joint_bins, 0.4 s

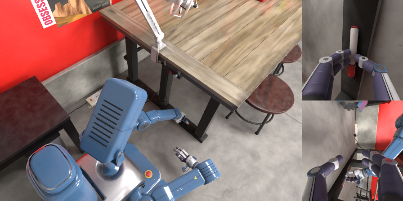R joints 108 18 92 68 -75 -165, 490 -107 173, 0 97 -25, 0 25 97, 46, tips 0 -32 145, 12 31 147, -12 31 147. L joints 85 -14 26 -15 -30 27, 779 76 65, 49 -1 -87, -87 -5 -49, 8, tips 0 13 146, 12 -12 147, -12 -12 147. Torso joints 14. Camera -26 -311 1491, 43 40 -81, 71 -70 3

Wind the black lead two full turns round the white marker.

128 128 128 128 128 128 92 128 128 128 128 128 128 128 128 128 128 128 128 128 128 128 0 128 123 126 128 130 127 128 129 127 128
